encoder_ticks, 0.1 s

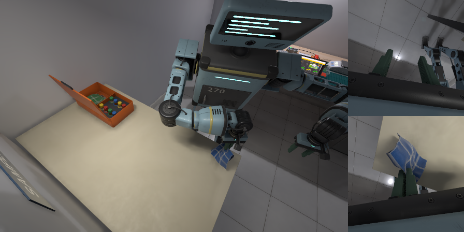R joints 99 7 -86 105 78 -96 84, 372 45 128, 1 -1 -100, 23 -97 1, 3. L joints 79 84 -61 129 -93 93 34, 336 389 150, -6 2 -100, -18 -98 0, 54. Torso joints 448. Base. Camera 851 -185 831, -66 -8 -74, -19 98 6
3172,2125,1069,3237,2932,957,2999,3,2947,3001,1354,3518,992,3102,2437,54,448,0,0,2048

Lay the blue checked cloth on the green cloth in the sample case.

3186,2160,1092,3263,2958,937,3006,0,2947,3001,1353,3518,992,3103,2438,54,448,0,0,2048
